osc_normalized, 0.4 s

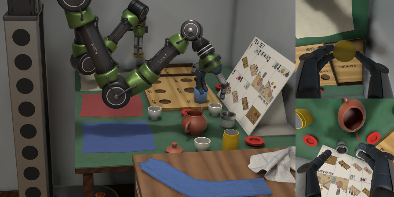R 561 -254 153, 17 13 -98, -62 79 0, 67, tips 0 -43 145, 12 42 147, -12 42 147. L 350 414 112, 0 -1 -100, 18 98 -1, 47, tips 0 32 145, 12 -33 146, -12 -31 146. Base. Camera 159 -1870 763, 10 93 -36, 100 -10 2

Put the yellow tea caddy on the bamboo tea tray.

[0.084, -0.464, -0.059, -0.098, 0.126, -0.002, -0.08, 0.000, 0.000, 0.000, 0.000, 0.000, 0.000, 0.000, 0.000, 0.000, 0.000, 0.000, 0.000, 0.000, 0.000, 0.000, 0.49, 0.000, 0.000, 0.000, 0.000, 0.000, 0.000, 0.000, 0.000, 0.000, 0.000, 0.000, 0.000]
